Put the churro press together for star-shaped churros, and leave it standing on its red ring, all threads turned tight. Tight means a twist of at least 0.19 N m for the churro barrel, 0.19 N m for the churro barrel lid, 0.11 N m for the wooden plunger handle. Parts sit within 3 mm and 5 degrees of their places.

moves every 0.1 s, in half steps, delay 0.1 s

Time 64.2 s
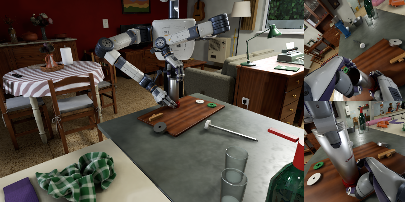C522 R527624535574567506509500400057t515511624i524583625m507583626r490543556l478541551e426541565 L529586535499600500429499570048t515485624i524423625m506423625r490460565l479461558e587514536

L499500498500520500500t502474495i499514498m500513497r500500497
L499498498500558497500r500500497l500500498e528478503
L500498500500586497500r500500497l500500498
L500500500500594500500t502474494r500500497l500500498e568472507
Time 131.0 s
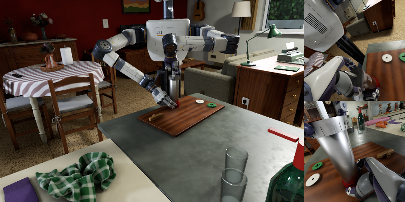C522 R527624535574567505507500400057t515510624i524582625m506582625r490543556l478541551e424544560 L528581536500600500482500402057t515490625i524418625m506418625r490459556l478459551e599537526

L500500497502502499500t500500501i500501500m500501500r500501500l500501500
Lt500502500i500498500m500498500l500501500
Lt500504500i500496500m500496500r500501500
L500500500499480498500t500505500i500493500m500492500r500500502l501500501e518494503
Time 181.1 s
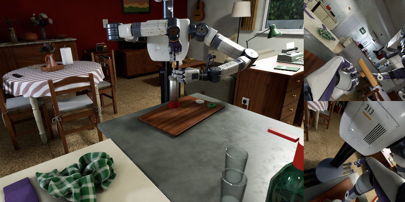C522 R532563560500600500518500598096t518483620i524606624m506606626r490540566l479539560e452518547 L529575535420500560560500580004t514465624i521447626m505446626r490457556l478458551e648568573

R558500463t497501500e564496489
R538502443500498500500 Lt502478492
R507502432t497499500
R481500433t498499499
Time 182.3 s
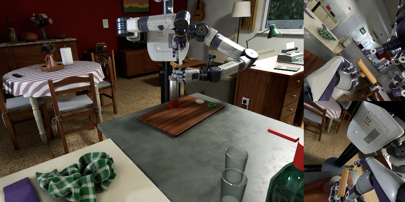C522 R531554538501600501497499600096t515487622i524606624m506606626r490540566l479539560e463512546 L529575535420500560560500580004t514465624i521447626m505446626r490457556l478458551e648568573

R487500490500486500500
hold
hold
hold
R499506498500488503500
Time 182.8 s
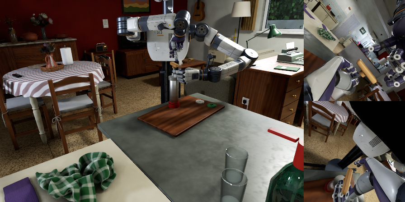C522 R529554536501600500488500599096t515487622i524606624m506606626r490540566l479539560e464511546 L529575535420500560560500580004t514465624i521447626m505446626r490457556l478458551e648567573

R499514498500478503500
R500524497498478501500
R500528500498486501500
R498530501498492501500
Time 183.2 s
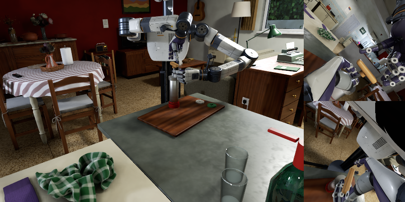C522 R529557536500600500476500597096t515487622i524606624m506606626r490540566l479539560e466513546 L529575535420500560560500580004t513465624i521447626m505446626r490457556l478458551e648567573

R500528500e502508499
R500518500
R500506500
hold
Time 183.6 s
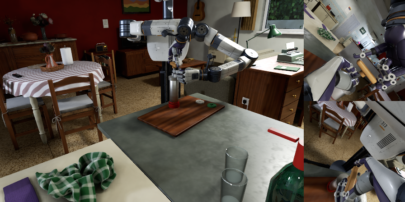C522 R529563536499600499473500596096t515487622i524606624m506606626r490540566l479539560e467515545 L529575535420500560560500580004t513465624i521447626m505446626r490457556l478458551e648567573

Rt500509502i500495501m500495500
hold
Ri500493501
Rt500500501i500494500m500496500
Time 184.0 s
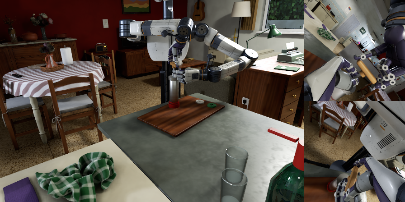C522 R529563536499600499473500596094t515492623i524601625m506602626r490540566l479539560e466515545 L529575535420500560560500580004t513465624i521447626m505446626r490457556l478458551e648567573

R500500500i500499500m500496500
Ri500501500m500496500
Rm500495500
Rt500505501i500495501m500497500
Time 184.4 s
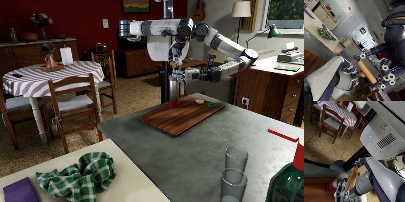C522 R529563536499600499473500596092t515492624i524600625m506598625r490540566l479539560e466515545 L529575535420500560560500580004t513465624i521447626m505446626r490457556l478458551e648567573

Rt500520503i499488502m500491500r500500498l500501498
Rt500534503i499481502m500484500r500500497l501500497 Lt501478491i499517492m500507496
Rt501537501i499480501m500481499
Rt501537500i499479501m500480498r500500497l501501497
Rr500500497l501500497 Lt502478492i501518492
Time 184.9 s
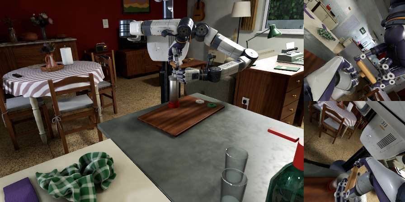C522 R529563536499600499473500596086t515496625i524597626m507597626r490540563l479539557e466515545 L529575535420500560560500580003t513465624i518447625m505446625r490457556l478458551e648567573

hold
Rr500500497l500500498
R500500500500502500500 Lt501477491i494511495
R499500498502518499500t504535500i498480501r500501497l500500498
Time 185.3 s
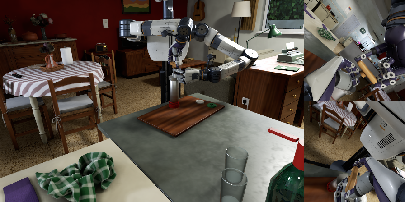C522 R529563536499600500473500596085t514497625i524597626m507597625r491540560l479539554e467515545 L529575535420500560560499580003t514466625i529448625m505447625r490457556l478458551e648567573

R499500498502536499500
R497500500502548499500l500501498e461504503 Lt502477492i495514494
R498500501500550497500r499501499 Lt503478492i495516493
R500500500499550498500e458496506
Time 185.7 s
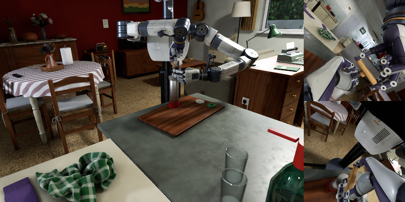C522 R529563536500600500500500600085t516497625i524597626m507597625r491541557l479540552e459516546 L529575535420500560560500580004t513464624i526446626m505445625r490457556l478458551e648567573

R500500500500548500500
R500500500500542500500m499481499r500501499l500501499
R500500500502534499500
R500500500502530499500e471494509
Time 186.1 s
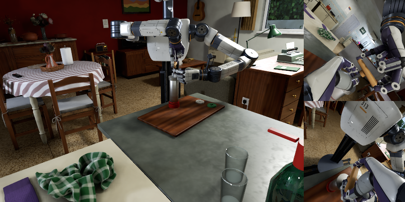C522 R529563536500600500529500596085t516497625i524597626m506597625r490542557l478541551e453516547 L529575535420500560560500580004t514464624i526446626m505445625r490457556l478458551e648567573

R500500500500530500500
R500500500500528500500
R500500500500528500500t500535500i499480501r500501500
R499500498499530498500
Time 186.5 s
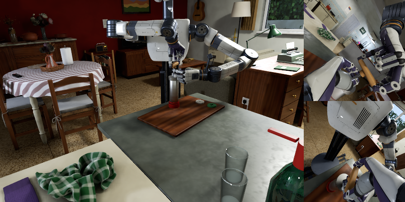C522 R529563536500600500551500586085t516497625i523597626m506596625r490542556l478541551e447515549 L529575535420500561561500580004t514464624i526446626m505445625r490457556l478458551e648567573

R499500498499530498500 Lt504478491i494517492
R500500500502530499500e475490510
R500500500502530499500
R500500500500530500500
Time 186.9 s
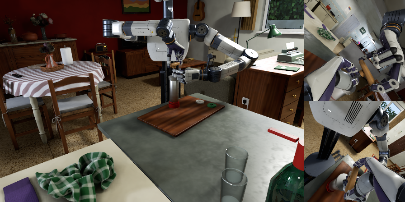C522 R529563536500600500566500575085t514497625i524596626m506597625r490543556l478541551e442514550 L529575535420500561561500580004t514464624i524446626m505445626r490457556l478458551e648567573

R500500500500530500500 Lt504480492i495519491
R500500500500530500500t503535501
R500500500499530498500
R500500500499524498500 Li492517492
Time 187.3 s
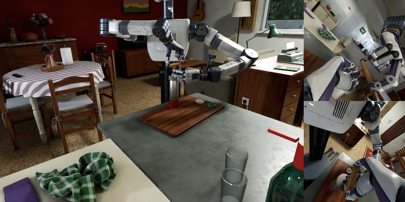C522 R529563536500600500582500557085t514497625i524596626m506597625r490543556l478541551e436512553 L529575535421500561561500579004t515464624i528446626m505445626r490457556l478458551e648567573

R500500500500516500500
R500500500500510500500t505536501
R502500499500510500500e492488506 Lt505480493i498520491m500509496
R502500499500512500500
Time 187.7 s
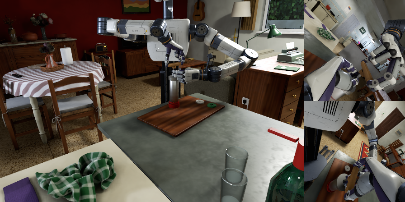C522 R529563536500600500588500547085t514496625i524596626m506596626r490543556l478541551e434510554 L529575535421500561561500579004t514464624i520445626m505444626r490457556l478458551e648567573

R500500500500510500500
R500500500500506500500
hold
hold
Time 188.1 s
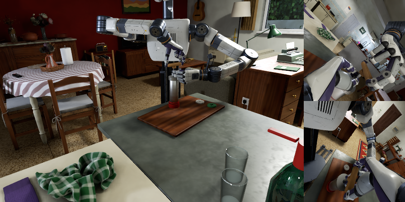C522 R529563536500600500590500543085t515496625i524596626m506596626r490543556l478541551e434509555 L529575535421500561561500579004t514464624i519445626m506444626r490457556l478458551e648567573

R500500500500510500500 Lt504480493m500510495
R500500500500518500500
R500500500500522500500
R500500500500522500500
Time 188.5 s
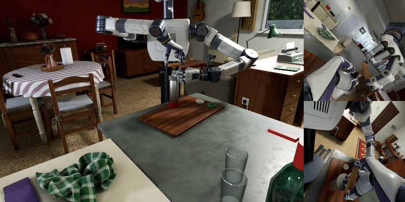C522 R529563536500600500593500537085t515496625i524596626m506596626r490543556l478541551e433508556 L530575535421500561561500579004t514464624i519445626m506444626r490457556l478458551e648567573

R500500500500522500500
R500500500499522498500e492478512
hold
Rt505536501 Lt503480493m499511494
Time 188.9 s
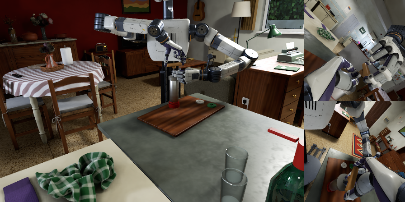C522 R529563536500600500597500523085t515496625i524596626m507596626r490543556l478541551e430505558 L530575535421500561561500579005t514464624i519444626m507444627r490457556l478458551e648567573

R502500499500502500500
hold
Lt502485495i501517493m499509495
Lt501495498i501505498m499503498
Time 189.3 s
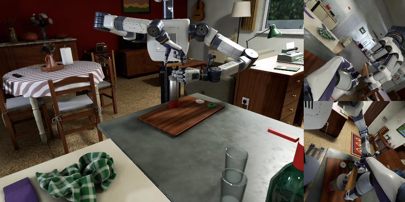C522 R529563536500600500598500521085t516496625i524596626m507596626r490543556l478541551e430504558 L530575535421500561561500579005t514464624i519444626m507444627r490457556l478458551e648567573

Lt500501500i499499500m500499500e498510507
Lt500502499i498496500m500496500
Rt500527502i499486501m499486499 L498500501498500501500t500504500i498495500m500494500
R500500500500502500500t500509502i500495501m500495500 L498498501t501517500i499482499m500483499r500502504l500502504e495512507
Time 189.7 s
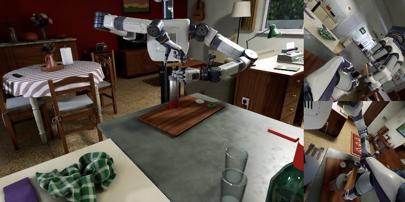C522 R529563536500600500598500521085t519496625i524596626m506596626r490543556l478541551e430504558 L530575535420500561561500580009t514466624i519442626m506442627r490457556l478458551e648569574

Rt500499500i500501500m500501500 L502498499t501526500i501479500m500479499r500501503l500501503e496514511
Rt500498499i500503500m501503500 L515500490t501518500i503484499r500502507l501502506e499510511
R500500500t500497499i500504500m500505500 L532502476t500506500i503492499m500493499r500501504e501510514
Rt498496499i500505500m500510500r500499502l500499503 L554500458i503498500l500500503e501514520
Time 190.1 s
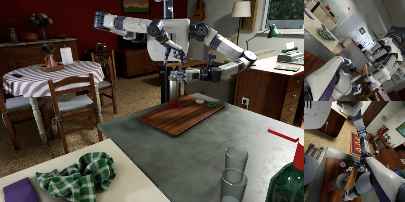C522 R529563536500600500598500520090t518493625i524598625m506598626r490543556l478541551e430504558 L531574534421500561561501579051t515488624i520423626m506422626r490459560l478460554e647571576

R500496500t497495499i500506499m500508500r500498506 L569496446i502499500r500500502l500500502e497520521
R500482500r500499504l501498506 L578492441r500500502l500500502e490524516
R500462500r500499503l500499503 L575490443r500500502l501501502e489520506
R496434498r500500502 L558490454r500500502e490514500
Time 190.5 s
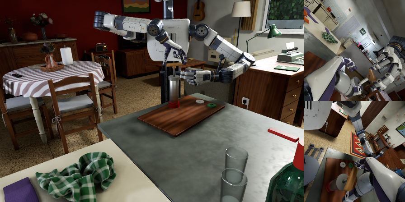C522 R529561536500600500598500520096t516488623i524605624m506607626r490541561l478540554e430503559 L544574524420500560560501580051t514486624i523421625m506421625r490460564l478460558e646574579

R487414497l500500502 L538492471r500500502e489514499
R475410495r500500502 L518496488e493510501
R466418494r500500502
R469436494r500500502l501500502
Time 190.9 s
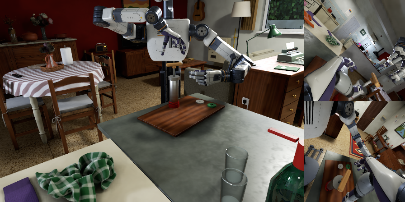C522 R525543535500600499598500520096t515488623i524606624m506607626r490541563l478539558e428496563 L554572517420500560560501580051t514486624i523421625m506421625r490460566l479461559e644577580

R481460495r500500502
R492480496
Rr500499501
R500500500r500499501
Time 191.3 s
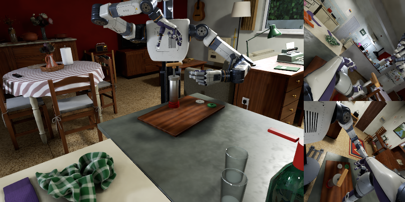C522 R521535535501600500598500520096t516488623i524606624m506607626r490541565l479539559e426495564 L553572517420500561561501580051t514486624i523421625m506421625r490460566l479461559e644577580

hold
hold
hold
hold
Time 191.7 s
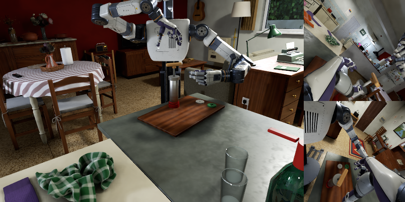C522 R521535535500600500598500520096t516488623i524606624m506607626r490540566l479539559e426495564 L553572517420500561561501580051t514486624i523421625m506421625r490460566l479461559e644577579

hold
hold
hold
hold
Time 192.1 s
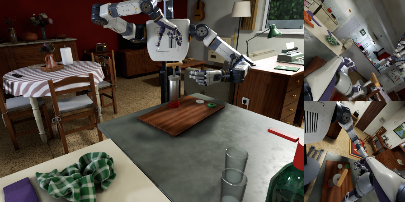C522 R521535535500600500598500520096t516488623i524606624m506607626r490540566l479539559e426495564 L553572517420500561561501580051t514486624i523421625m506421625r490460566l479461559e644577579

done
